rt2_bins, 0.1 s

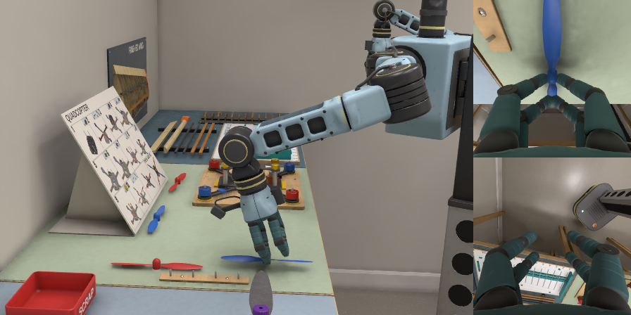R 325 -422 255, 0 0 -100, -70 71 0, 42, tips 19 -29 131, 19 29 131, -19 29 131, -19 -29 131. L 147 590 33, -30 -16 -94, 47 -88 0, 9, tips 19 12 130, 19 -13 130, -19 -5 128, -19 5 128. Base. Camera -367 1554 509, 51 -82 -26, -84 -54 2

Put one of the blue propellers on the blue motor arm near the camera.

0 128 128 128 128 128 128 159 128 128 128 128 128 128 128 128 128 128 128 128 141 112 133 128 128 108 255 128 128 128 128 128 128 128 128 128 128 128 128 128 128 128
